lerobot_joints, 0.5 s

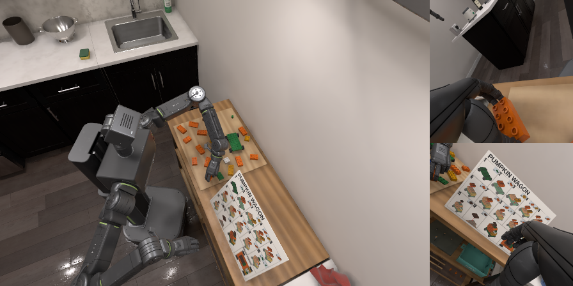R joints 123 100 -91 131 -79 81 -170, 360 -340 1061, 0 1 -100, 91 42 0, 81, tips 13 -10 103, 18 89 104, 3 90 105, -11 90 102, -24 88 86. L joints 105 41 -118 108 129 -47 -62, 424 71 884, 0 0 -100, 28 96 0, 58, tips 13 -3 105, 20 -73 106, 5 -74 105, -8 -34 51, -17 -33 46. Torso joints 650. Base. Camera 480 -497 2068, -4 55 -83, 99 10 2
{"right_j1.pos": 123.4, "right_j2.pos": 99.7, "right_j3.pos": -91.3, "right_j4.pos": 130.9, "right_j5.pos": -78.5, "right_j6.pos": 80.5, "right_j7.pos": -170.3, "right_grip.pos": 100, "right_thumb_x.pos": 12.6, "right_thumb_y.pos": -10.4, "right_thumb_z.pos": 103.3, "right_index_x.pos": 17.7, "right_index_y.pos": 89.0, "right_index_z.pos": 104.3, "right_middle_x.pos": 3.3, "right_middle_y.pos": 89.6, "right_middle_z.pos": 105.3, "right_ring_x.pos": -10.5, "right_ring_y.pos": 89.9, "right_ring_z.pos": 102.2, "right_little_x.pos": -23.7, "right_little_y.pos": 87.8, "right_little_z.pos": 85.8, "left_j1.pos": 104.6, "left_j2.pos": 41.4, "left_j3.pos": -117.5, "left_j4.pos": 108.4, "left_j5.pos": 129.5, "left_j6.pos": -46.5, "left_j7.pos": -62.0, "left_grip.pos": 72, "left_thumb_x.pos": 12.5, "left_thumb_y.pos": -2.5, "left_thumb_z.pos": 104.7, "left_index_x.pos": 20.0, "left_index_y.pos": -73.4, "left_index_z.pos": 105.5, "left_middle_x.pos": 5.2, "left_middle_y.pos": -73.7, "left_middle_z.pos": 105.1, "left_ring_x.pos": -8.1, "left_ring_y.pos": -33.9, "left_ring_z.pos": 51.0, "left_little_x.pos": -17.2, "left_little_y.pos": -32.7, "left_little_z.pos": 46.4, "t1.pos": 650.5, "forward.pos": 0.0, "left.pos": 0.0, "turn_left.pos": 0.0}

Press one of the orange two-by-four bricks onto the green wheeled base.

{"right_j1.pos": 123.4, "right_j2.pos": 99.6, "right_j3.pos": -91.2, "right_j4.pos": 130.8, "right_j5.pos": -78.4, "right_j6.pos": 80.6, "right_j7.pos": -170.3, "right_grip.pos": 100, "right_thumb_x.pos": 12.5, "right_thumb_y.pos": -10.3, "right_thumb_z.pos": 103.3, "right_index_x.pos": 17.8, "right_index_y.pos": 89.0, "right_index_z.pos": 104.3, "right_middle_x.pos": 3.3, "right_middle_y.pos": 89.6, "right_middle_z.pos": 105.3, "right_ring_x.pos": -10.6, "right_ring_y.pos": 89.9, "right_ring_z.pos": 102.2, "right_little_x.pos": -23.7, "right_little_y.pos": 87.8, "right_little_z.pos": 85.8, "left_j1.pos": 108.1, "left_j2.pos": 55.5, "left_j3.pos": -119.1, "left_j4.pos": 98.9, "left_j5.pos": 132.4, "left_j6.pos": -54.5, "left_j7.pos": -65.4, "left_grip.pos": 54, "left_thumb_x.pos": 13.6, "left_thumb_y.pos": -23.6, "left_thumb_z.pos": 103.7, "left_index_x.pos": 18.9, "left_index_y.pos": -61.5, "left_index_z.pos": 104.5, "left_middle_x.pos": 5.0, "left_middle_y.pos": -64.9, "left_middle_z.pos": 104.3, "left_ring_x.pos": -8.0, "left_ring_y.pos": -34.8, "left_ring_z.pos": 47.5, "left_little_x.pos": -17.6, "left_little_y.pos": -33.8, "left_little_z.pos": 43.8, "t1.pos": 649.6, "forward.pos": -0.1, "left.pos": -0.1, "turn_left.pos": 0.0}
